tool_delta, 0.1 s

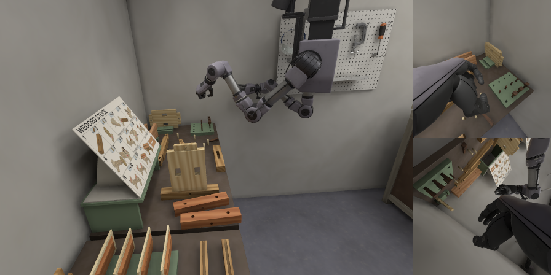R 199 346 1619, -88 -6 47, -48 4 -88, 36, tips 15 21 124, 23 73 126, 5 73 125, -13 73 122, -33 73 109. L -20 315 1326, 20 86 46, 97 -12 -21, 11, tips 16 -28 108, 22 -65 109, 5 -43 75, -11 -40 66, -27 -38 60. Base. Camera 1416, -2 40 91, 100 5 0

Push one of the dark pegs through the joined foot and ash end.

R500500500500500500499t500500500i500500500m500500500r500500500l500500500 L501498503499500500501t500500501i500500500m500501499r500500500l500500500 B500500500
